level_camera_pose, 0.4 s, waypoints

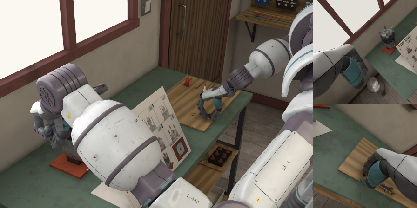R 275 1006 1593, -1 100 0, -86 -1 52, 27, tips 22 34 153, 30 81 155, 6 81 155. L -245 637 852, 0 100 0, 67 0 -74, 0, tips 29 -55 100, 26 -61 154, 8 -55 93. Base. Camera 1038, 2 51 86, 100 -3 0
R569752648499600500414499552027t500500500i500500500m500500500 L439659463500600500567500426000t500500500i500500500m500500500 B500500500

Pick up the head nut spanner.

R569752648499600500414499552026i500499500 Li500501500
